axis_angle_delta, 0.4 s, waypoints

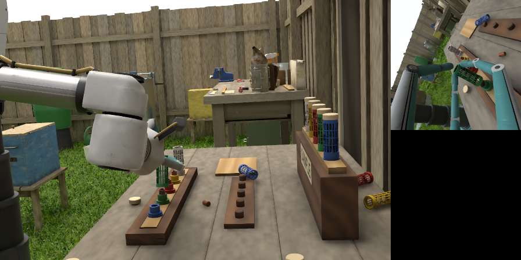R 570 -209 921, -7 96 -28, 4 -27 -96, 19, tips 0 -13 197, 17 7 199, -16 7 199. Base. Camera 844 -1109 1119, -21 96 -16, 98 20 -7

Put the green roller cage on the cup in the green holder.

position: -0.1 -1.0 -1.4; rotation: 0.28 0.96 0.03 0.9; gripper: 0.5; thumb: 0.0 0.0 0.0; index: -0.8 -0.2 -0.2; middle: 0.7 -0.1 -0.2
base: 0.0 0.0 0.0
